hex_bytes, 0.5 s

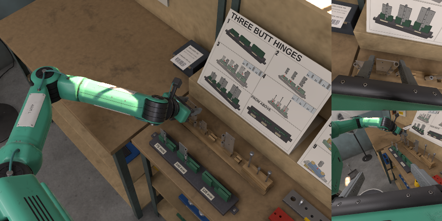R 116 912 173, -40 38 83, 91 5 42, 110. L 33 1100 758, 56 65 51, 67 1 -74, 56. Base. Camera 1227, -4 83 56, 100 5 0

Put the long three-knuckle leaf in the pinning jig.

8008008008008008000007FB7FE8057FE815805A38800800800
